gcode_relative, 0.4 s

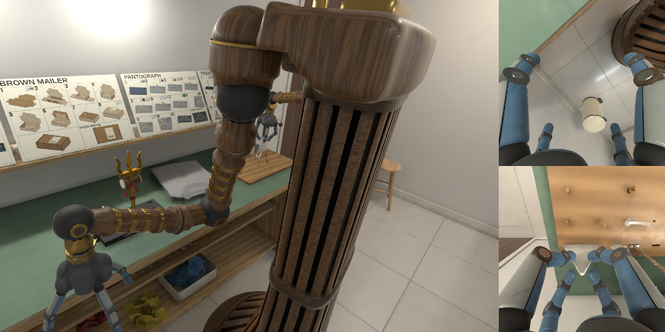R 588 -807 116, 9 -1 -100, 81 58 6, 39, tips 0 -29 179, 29 0 179, 0 29 179, -29 0 179. L 305 548 68, 0 0 -100, 0 -100 0, 195, tips 0 110 179, 110 0 179, 0 -110 179, -110 0 179. Base. Camera -283 774 791, 47 -76 -45, -82 -56 10

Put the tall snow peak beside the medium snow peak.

T1 G91 G1 X-0.4 Y0.0 Z-27.8 A0.0 B0.0 C0.0 S38.8
